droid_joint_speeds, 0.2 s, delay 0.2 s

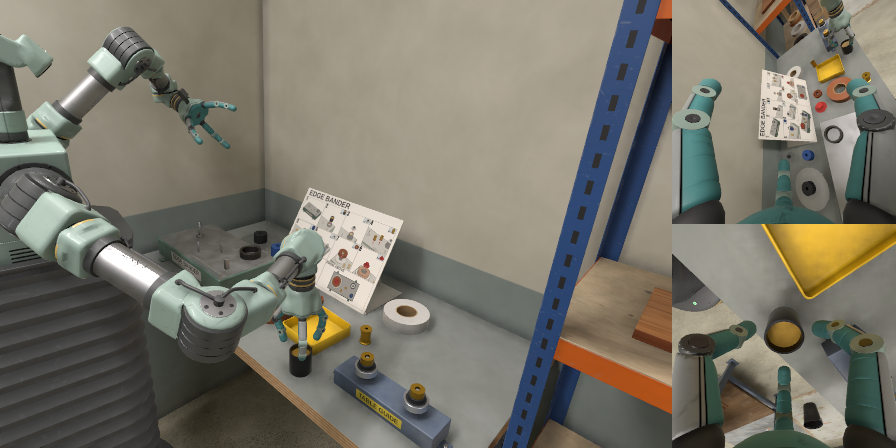R joints 49 58 -52 99 -149 117 -126, 469 -388 882, 1 0 -100, 50 -87 1, 72, tips 0 -44 146, 38 22 146, -38 22 146. L joints 139 -14 130 105 -36 -134 -6, 532 172 1275, 39 -81 -43, -92 -33 -22, 142, tips 0 82 147, 71 -41 147, -71 -41 147. Torso joints 406. Base. Camera 29 -1039 1486, 59 72 -36, 79 -61 5

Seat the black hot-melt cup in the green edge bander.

[-0.07, -0.03, 0.01, -0.04, -0.01, -0.08, 0.02, 0.49, 0.000, 0.000, 0.000, 0.000, 0.000, 0.000, 0.000, 0.000, 0.000, 0.00, 0.00, 0.00, 0.00, 0.00, 0.00, 0.00, 0.00, 0.000, 0.000, 0.000, 0.000, 0.000, 0.000, 0.000, 0.000, 0.000, 0.000, 0.000, 0.000, 0.00]
